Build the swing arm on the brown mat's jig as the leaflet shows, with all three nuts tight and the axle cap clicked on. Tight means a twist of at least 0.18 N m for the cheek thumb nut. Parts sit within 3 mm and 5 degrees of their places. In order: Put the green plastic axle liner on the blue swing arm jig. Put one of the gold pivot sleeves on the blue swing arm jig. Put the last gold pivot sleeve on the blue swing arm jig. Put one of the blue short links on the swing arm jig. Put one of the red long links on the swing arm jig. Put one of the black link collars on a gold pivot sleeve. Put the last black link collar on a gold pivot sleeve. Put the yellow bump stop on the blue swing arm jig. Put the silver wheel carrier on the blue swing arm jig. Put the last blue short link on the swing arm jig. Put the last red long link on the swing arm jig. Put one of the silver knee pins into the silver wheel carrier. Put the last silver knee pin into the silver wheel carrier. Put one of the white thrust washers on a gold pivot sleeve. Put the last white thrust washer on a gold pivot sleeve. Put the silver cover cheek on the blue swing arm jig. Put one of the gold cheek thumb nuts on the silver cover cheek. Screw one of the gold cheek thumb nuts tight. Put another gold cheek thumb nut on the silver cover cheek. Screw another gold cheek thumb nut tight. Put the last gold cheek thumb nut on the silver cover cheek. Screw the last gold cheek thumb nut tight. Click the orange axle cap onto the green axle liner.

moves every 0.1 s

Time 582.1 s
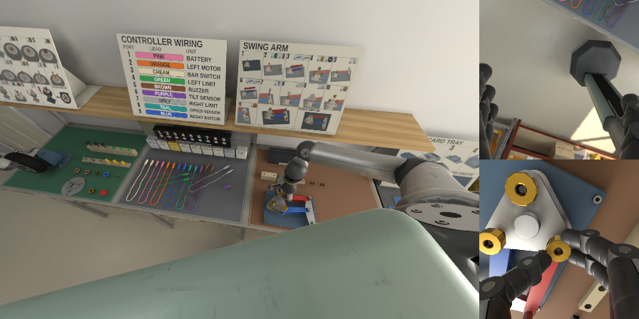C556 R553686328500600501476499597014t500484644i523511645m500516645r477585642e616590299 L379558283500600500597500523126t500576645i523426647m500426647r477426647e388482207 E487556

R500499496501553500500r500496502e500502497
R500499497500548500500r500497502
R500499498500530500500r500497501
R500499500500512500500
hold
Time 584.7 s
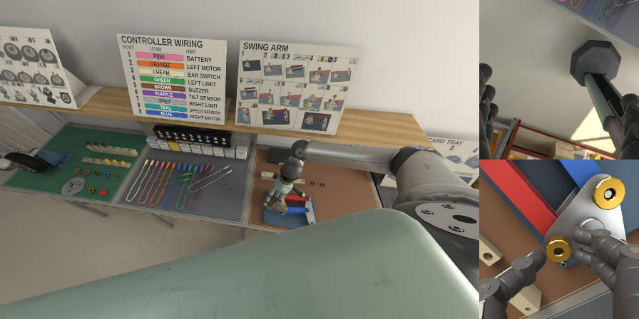C556 R550686329500600500437500422026t500477645i523521646m500521647r477601630e613586305 L379559283500600500597500523126t500576645i523426647m500426647r477426647e388482207 E487556

hold
R500499499501501500500t500501500i500499500m500498500r500501499
Rt500504500i500496500m500495500
hold
R500499499500501500500t500504500i500496500m500495500
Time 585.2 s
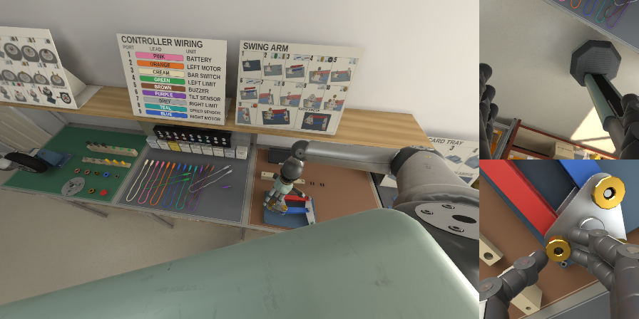C556 R550686329500600501437501423020t500480645i523518646m500518647r477602629e614586305 L379559283500600500597500523126t500576645i523426647m500426647r477426647e388482207 E487556

Rt500504500i500496500m500499500
Rt500499500i500496500
R501500499500501500500i500496500m500500499
R501500499500505500500i500495500e499497503
R502499500500522500500i500495500
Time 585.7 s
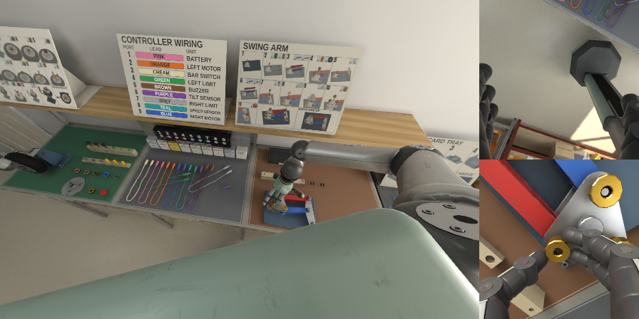C556 R550686329500600501430500428021t500479645i523513647m500518646r477602629e613586306 L379559283500600500597500523126t500576645i523426647m500426647r477426647e388482207 E487556

R503499501501541500500i500495500
R504500501501550500500t500508498i500495498m500494499r500498502
R504499502500553500500t500517494i500490495m500488496r500495504
R504499501500553500500t500523490i500485492m500482493r500494505
R504499500500552500500t500520490r500494505
